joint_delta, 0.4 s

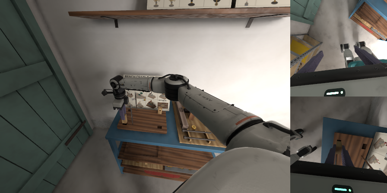R joints 86 19 -97 52 -88 81 -17, 608 -176 111, 0 0 -100, 77 -64 0, 22. L joints 121 60 -87 129 -59 103 -107, 300 230 348, 0 0 -100, 0 -100 0, 128. Torso joints 355. Base. Head -33 35. Camera 144 -48 601, 68 -45 -58, -54 -84 0

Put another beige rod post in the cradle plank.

R494495499490498494496479 B500500500
